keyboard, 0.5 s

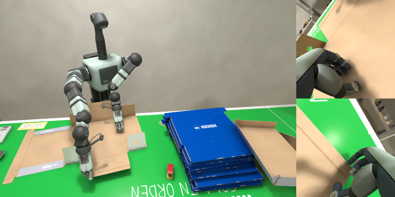R -278 725 514, -4 98 17, 25 17 -95, 30, tips 13 11 91, 13 70 92, 5 37 62, -8 34 56. L -209 753 858, -1 100 -1, -29 1 96, 29, tips 13 -19 103, 17 -60 105, 4 -60 104, -10 -64 102. Base. Camera 766, -1 53 85, 100 1 0

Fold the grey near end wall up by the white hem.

R> r6 w1 i1 x16 index 1 -2 -1 L> z4
